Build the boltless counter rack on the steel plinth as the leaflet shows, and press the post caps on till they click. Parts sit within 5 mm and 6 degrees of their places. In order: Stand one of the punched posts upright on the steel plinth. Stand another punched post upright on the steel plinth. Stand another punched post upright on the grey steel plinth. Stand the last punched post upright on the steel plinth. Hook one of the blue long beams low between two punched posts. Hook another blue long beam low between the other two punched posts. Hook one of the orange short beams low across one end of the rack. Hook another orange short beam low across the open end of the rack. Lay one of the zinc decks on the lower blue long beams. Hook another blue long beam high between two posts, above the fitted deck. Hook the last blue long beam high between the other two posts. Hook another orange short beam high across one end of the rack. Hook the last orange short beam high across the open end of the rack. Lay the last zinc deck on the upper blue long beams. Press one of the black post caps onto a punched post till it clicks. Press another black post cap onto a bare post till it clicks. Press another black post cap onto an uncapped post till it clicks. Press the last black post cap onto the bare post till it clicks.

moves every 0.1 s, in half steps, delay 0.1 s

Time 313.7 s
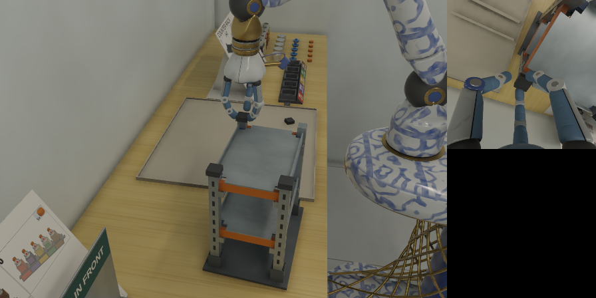C534 R510618467500600503468503405031t500472646i520506650m480507650e586538491

hold
Ri491499497m509499497
Ri498500500m502500500
Rt500499500i501500500m499500500
Rt500498500i501501500m499501500
Rt500497500i501502499m498501499
Rt500497500i502502499m498502499
Rm497502500
Rt500501500i502502500
Rt500503500i501501500m499501500
Rt500504500i501503499m499503499
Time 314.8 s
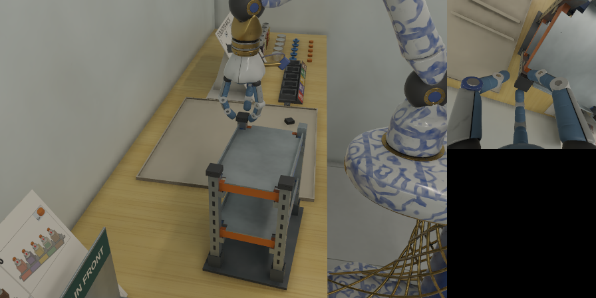C534 R510618467500600503468503405037t500469646i523508649m477509649e586538491

Rt500504500i501504498m499503498
Rt500504500i500504498m500503498
Rm501502498
R500494500t500498500i502503499m499502499
R501482498i502502500
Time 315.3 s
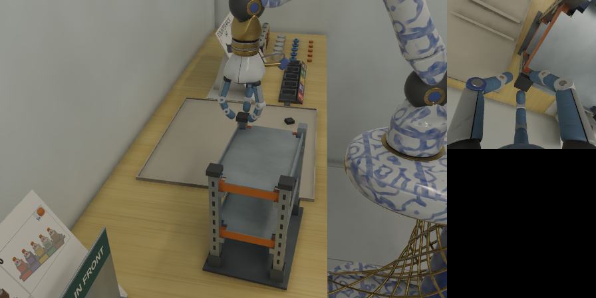C534 R510618467500600503468503405035t500475646i523512647m477512647e586538491

R507472508500506500500
R518474533500522500500t500499500
R526486561500540500500
R535506583500556500500
R544520599500566500500
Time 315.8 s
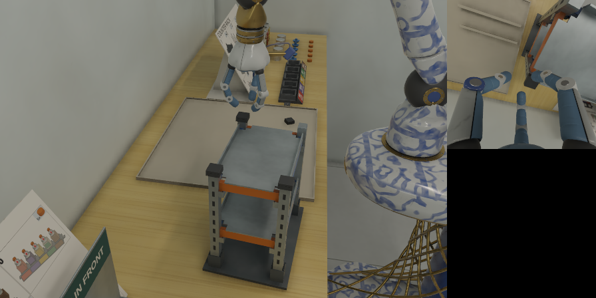C534 R514613476500600503448503415040t500472646i524514647m476514647e594535492

R547522605499570502500
R546516607499572502500
R545510606500572500500
R546506607500570500500
R546502607500566500500
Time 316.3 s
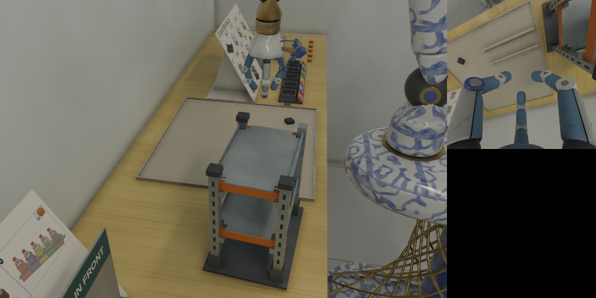C534 R527618505500600502406501466040t500472646i524514647m476514647e606531495

R546498607500562500500
R546498607501556498500
R546500607501552498500
R546500607500548500500
R545500606500546500500
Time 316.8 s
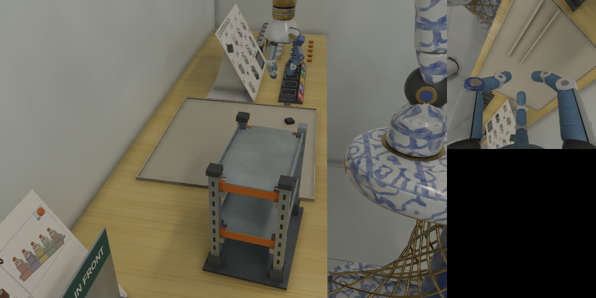C534 R540618534501600501402501521040t500472646i524514647m476514647e609530499

R545506606502546501500
R543520600502546501500
R539548590500548500500
R530576572500548500500
R520596547503542499500
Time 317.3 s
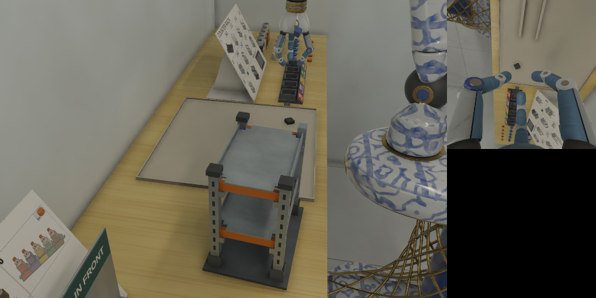C534 R552625561501600500421501561040t500472646i524514647m476514647e604533508

R512608530502538501500
R509614522502538501500
R508614521502536501500
R508614520502536501500
R509608518501534503500
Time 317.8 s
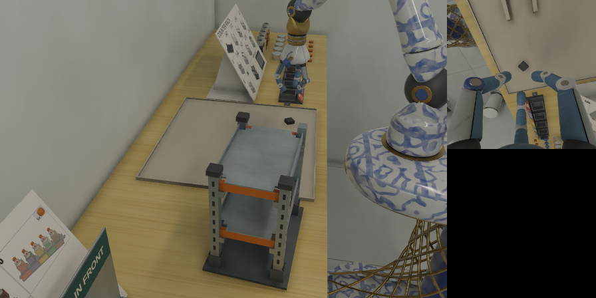C534 R556655569501600500449501586040t500472646i524514647m476514647e592542520

R506588516501528503500
R504564511502520501500
R503532504
hold
hold
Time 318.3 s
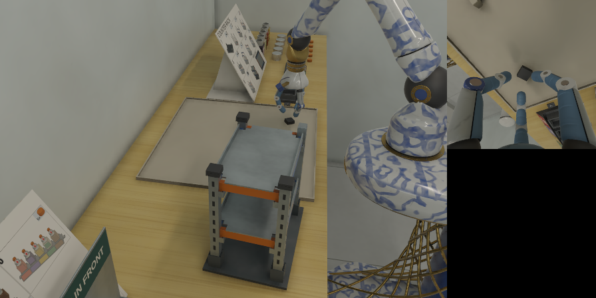C534 R557673572501600500466500594040t500472646i524514647m476514647e586548527

hold
hold
hold
hold
R499514497
R500528496
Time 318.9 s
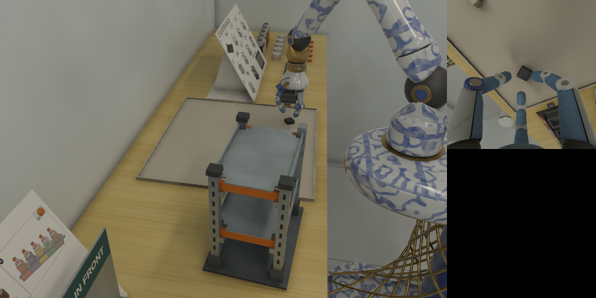C534 R557674572500600500466500594040t500472646i524514647m476514647e586549527

R502530496
R501526498
R500524500
R500524500
R500514500
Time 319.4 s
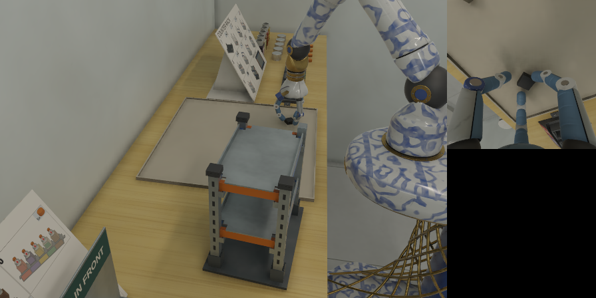C534 R557681571500600500466500594040t500472646i524514647m476514647e583553530

hold
hold
Ri491495500m509495500
R500500500501500498500i490495501m510495501
Ri490494500m510495500
Ri489494499m511494499
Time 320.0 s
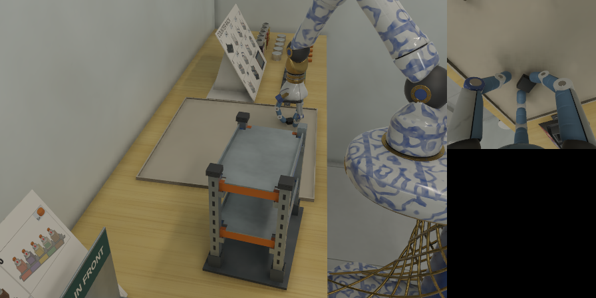C534 R557682571501600501465500594033t500472646i520511648m480510648e582553530

Ri487494497m513495497
Ri486495497m514496497
Ri486497496
Ri486498496m514499496
hold
hold
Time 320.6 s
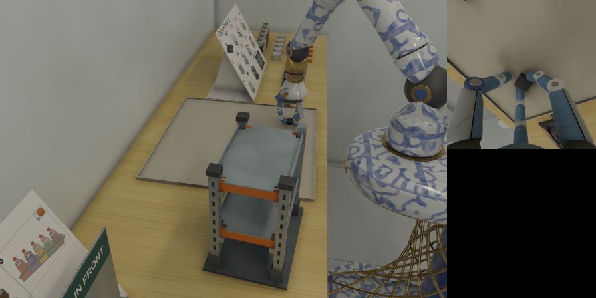C534 R557681572501600501466500594030t500472646i519507650m481508650e582553530

R501490498499500502500
R501472498
R500450500499500502500
R500432500
R499414493500490500500
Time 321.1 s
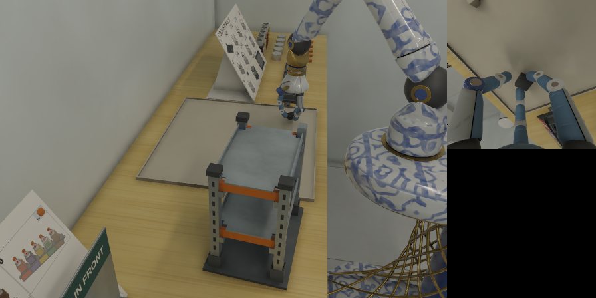C534 R557671571500600500465499594030t500472646i519507650m481508650e587547526

R498400486500480500500
R498392481498472499500
R499388479499466497500
R498386477501462498500
R497386474498460499500
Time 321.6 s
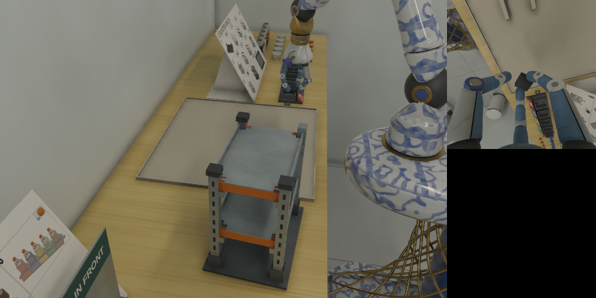C534 R557642566499600501442499581030t500472646i519507650m481508650e601535512

R496386471498460499500
R496388467499460497500
R495402446499456497500
R490424424498450499500
R487454403498450499500
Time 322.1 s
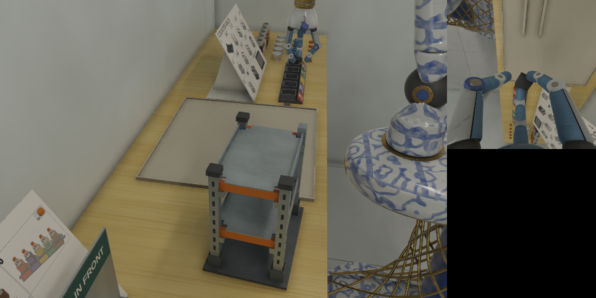C534 R555615554499600501414499551030t500472646i519507650m481508650e614530500

R487478387499450497500
R488494381499452497500
R486500380498452499500
R486500382498450499500
R486500380498446499500
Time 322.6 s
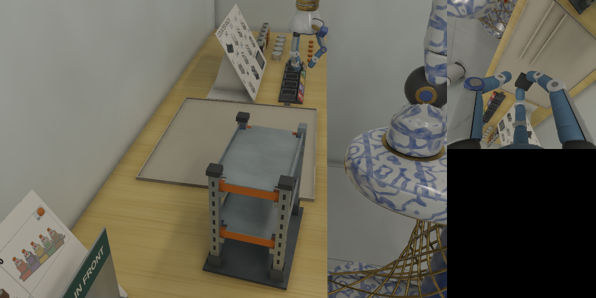C534 R551612523500600501400500508030t500472646i519507650m481508650e624528490

R486502380498440499500
R486502382498434499500
R486500380498430499500
R488498381498428499500
R487496383498426499500
